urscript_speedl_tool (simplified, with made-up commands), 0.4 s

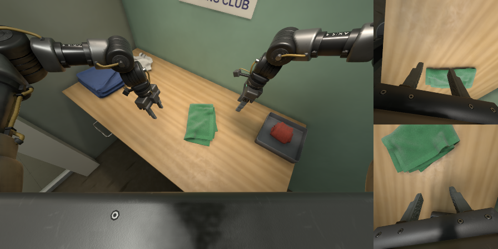R 256 501 439, -17 99 0, 34 6 94, 60. L -141 511 403, 23 97 -3, 37 -6 93, 55. Base. Head 0 57. Camera 1533, 0 84 54, 100 0 0

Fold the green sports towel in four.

right: speedl(in_tool([0.000, 0.000, 0.000, 0.00, 0.00, 0.00]), a=5)
right: rq_move(117)
left: speedl(in_tool([-0.106, 0.001, 0.058, 0.10, 0.12, 0.57]), a=5)
left: rq_move(137)
set_base([0.000, 0.000, 0.000])
set_head([0.00, 0.00])
